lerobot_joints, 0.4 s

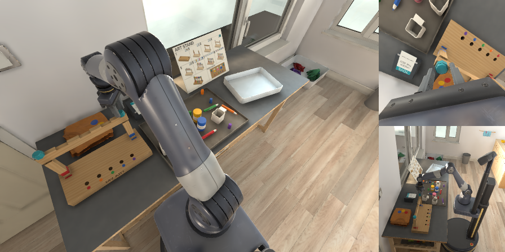R joints -14 43 66 0 71 140, 580 128 245, 0 0 -100, -81 59 0, 40. Torso joints 527. Base. Camera 5 116 784, 51 -31 -80, -52 -86 0
{"j1.pos": -13.8, "j2.pos": 43.4, "j3.pos": 65.8, "j4.pos": -0.1, "j5.pos": 71.1, "j6.pos": 139.9, "grip.pos": 36, "t1.pos": 527.4, "forward.pos": 0.0, "left.pos": 0.0, "turn_left.pos": 0.0}

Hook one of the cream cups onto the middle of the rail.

{"j1.pos": -12.3, "j2.pos": 38.1, "j3.pos": 72.0, "j4.pos": -0.2, "j5.pos": 69.5, "j6.pos": 135.5, "grip.pos": 64, "t1.pos": 527.3, "forward.pos": 0.0, "left.pos": -0.3, "turn_left.pos": 0.0}
